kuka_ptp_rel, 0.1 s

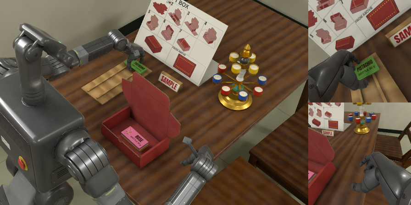R joints 11 33 -2 103 61 -68 18, 464 -234 72, -7 59 -81, 100 5 -4, 38, tips 16 10 124, 15 84 125, 7 44 74, -10 41 66, -22 39 60. L joints 54 23 -29 46 30 -53 11, 681 332 25, 0 0 -100, -100 -10 0, 38, tips 15 -10 124, 15 -83 125, 6 -44 74, -10 -41 66, -21 -39 60. Torso joints 287. Base. Camera -399 -896 1468, 49 49 -72, 74 -67 5

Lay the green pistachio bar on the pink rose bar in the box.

R: GRIP(38.7)
L: GRIP(33.6)
L: SET_thumb({thumb_x -0.5, thumb_y -2.5, thumb_z 0.0})
L: SET_index({index_x 0.0, index_y 2.6, index_z 0.0})
